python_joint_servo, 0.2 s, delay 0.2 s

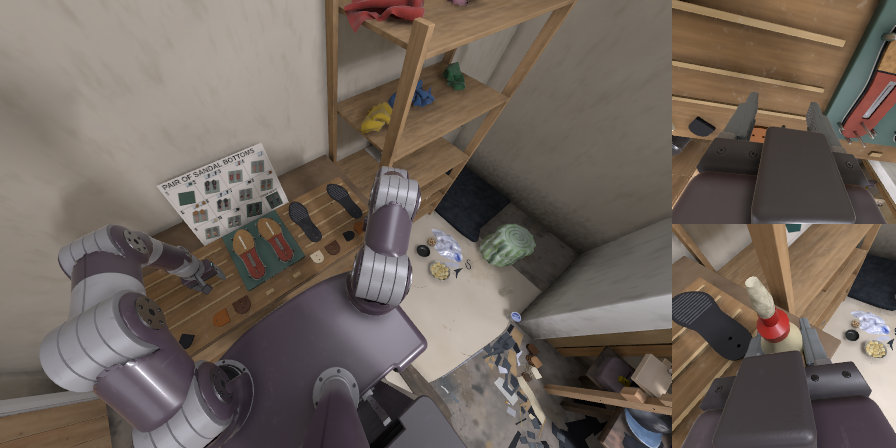R joints 48 72 43 84 -2 -80 0, 346 -487 52, 61 -63 -48, -72 -69 0, 43. L joints 3 49 40 74 -2 17 -1, 450 221 74, 0 0 -100, 1 -100 0, 70. Torso joints 849. Base. Camera -6 -22 910, 42 -29 -86, -56 -83 1
right.servo_j([0.833, 1.260, 0.749, 1.464, -0.027, -1.391, -0.002])
right.gripper.move(0.043)
left.servo_j([0.055, 0.851, 0.697, 1.299, -0.037, 0.296, -0.011])
left.gripper.move(0.070)
torso.move(0.849)
base.move(0.000, 0.000, 0.000)

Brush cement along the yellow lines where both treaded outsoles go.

right.servo_j([0.832, 1.256, 0.748, 1.468, -0.025, -1.381, -0.004])
right.gripper.move(0.066)
left.servo_j([0.054, 0.851, 0.697, 1.298, -0.038, 0.296, -0.010])
